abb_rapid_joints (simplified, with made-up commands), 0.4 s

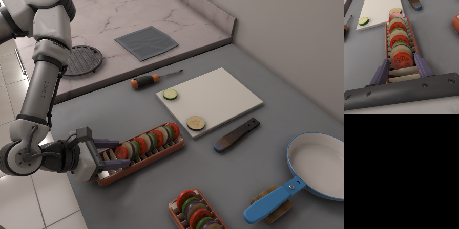R joints 13 106 109 138 136 104 -132, 479 -377 45, 77 -31 -56, -37 -93 0, 56. Torso joints 634. Base. Camera 258 -687 593, 55 38 -74, 60 -80 3
MoveAbsJ [13.2,105.6,108.9,138.3,135.6,103.6,-132.5], v10, fine, tool0;
g_MoveTo 55.9;
Set_torso [633.6];
Set_base [0.0,0.0,0.0];

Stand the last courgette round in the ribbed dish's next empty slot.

MoveAbsJ [12.8,105.8,107.6,138.6,134.0,103.4,-131.8], v20, fine, tool0;
Set_base [0.1,0.0,0.0];
